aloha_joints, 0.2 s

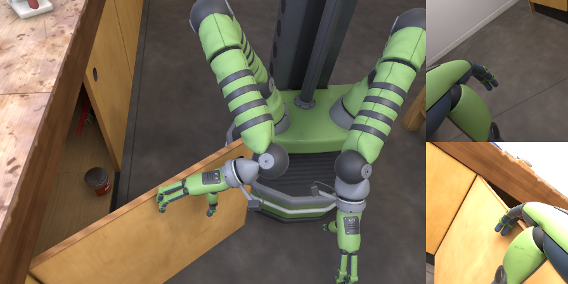R joints 25 16 30 109 95 -92 -55, 542 -486 494, -1 -38 -93, -1 -93 38, 106, tips 15 -20 143, 23 101 144, 7 100 144. L joints -55 47 -24 92 -40 32 66, 633 -119 389, 0 0 -100, -100 0 0, 118, tips 15 27 141, 23 -110 144, 6 -110 144. Torso joints 24. Camera 939 -458 1217, -64 5 -76, 7 100 1
[-0.957, 0.814, -0.420, 1.600, -0.698, 0.552, 1.154, 1.00, 0.015, 0.027, 0.141, 0.023, -0.110, 0.144, 0.006, -0.110, 0.144, 0.433, 0.284, 0.522, 1.908, 1.653, -1.612, -0.966, 0.90, 0.015, -0.020, 0.143, 0.023, 0.101, 0.144, 0.007, 0.100, 0.144, 0.024]

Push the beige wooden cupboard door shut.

[-0.957, 0.814, -0.420, 1.599, -0.698, 0.552, 1.154, 1.00, 0.015, 0.027, 0.141, 0.023, -0.110, 0.144, 0.006, -0.110, 0.144, 0.493, 0.179, 0.502, 2.011, 1.657, -1.515, -0.973, 0.90, 0.015, -0.020, 0.142, 0.023, 0.101, 0.143, 0.006, 0.102, 0.143, 0.024]
